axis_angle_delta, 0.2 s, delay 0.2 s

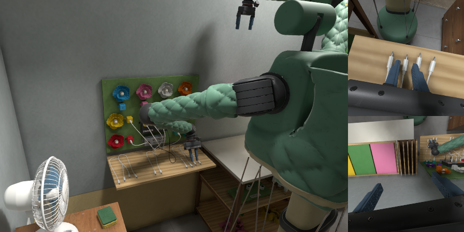R 659 -339 883, 0 0 -100, 0 100 0, 110. L 612 6 35, -55 12 -83, 21 98 0, 26. Base. Camera -402 910 906, 76 -53 -38, -56 -83 5

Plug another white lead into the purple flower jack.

right position: 0.0 0.0 0.0; rotation: -1.00 -0.04 0.02 0.1
left position: 0.0 0.0 -1.8; rotation: 0.32 -0.92 0.23 0.1
base: 0.0 0.0 0.0
